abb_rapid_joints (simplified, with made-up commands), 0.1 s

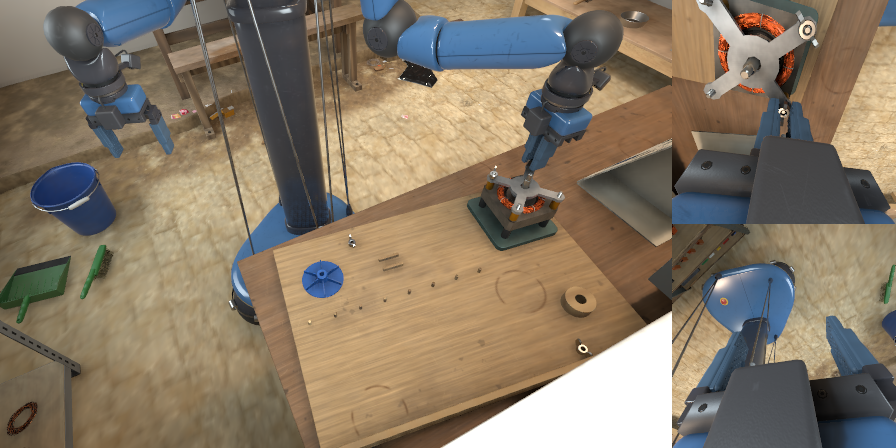R joints 12 -35 138 0 -103 -12, 215 -245 157, 0 0 -100, 0 -100 0, 94. L joints 55 1 104 0 -105 -127, 285 510 125, 0 0 -100, -95 -32 0, 13. Torso joints 799. Base. Camera 812 155 635, -62 -3 -79, 3 100 -6
T_ROB_R: MoveAbsJ [12.3,-35.4,138.2,0.1,-102.7,-12.3], v10, fine, tool0;
T_ROB_R: g_MoveTo 94.0;
T_ROB_L: MoveAbsJ [55.2,1.0,104.2,0.2,-105.2,-126.6], v10, fine, tool0;
T_ROB_L: g_MoveTo 13.4;
Set_torso [799.0];
Set_base [0.0,0.0,0.0];

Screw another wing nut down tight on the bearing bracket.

T_ROB_L: MoveAbsJ [55.2,0.9,104.1,0.2,-105.0,-126.3], v20, fine, tool0;
T_ROB_L: g_MoveTo 28.6;
Set_base [0.1,0.1,0.0];
